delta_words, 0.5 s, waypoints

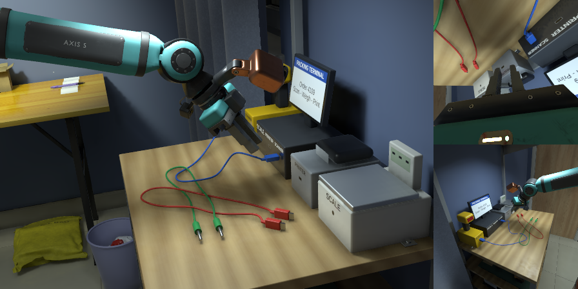R 40 401 1012, 59 81 -2, 30 -20 93, 20. Camera 1338, -3 37 93, 100 9 0

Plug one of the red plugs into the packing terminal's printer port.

R right 23 down 30 near 125 tipaway 5 cw 13 tipleft 1
